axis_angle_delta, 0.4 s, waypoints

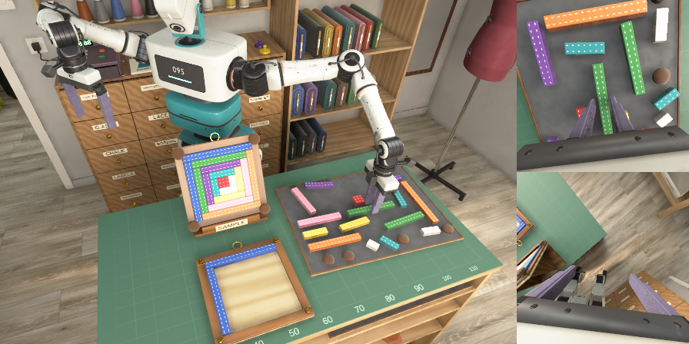R 424 -117 343, 0 0 -100, 0 -100 0, 128. L 56 713 31, 0 0 -100, 72 69 0, 35. Base. Camera 962 762 939, -64 -36 -68, -49 87 0

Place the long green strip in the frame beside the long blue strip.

right position: 0.0 0.0 0.0
left position: 0.1 0.0 0.0; gripper: 0.0
base: 0.0 0.0 0.0
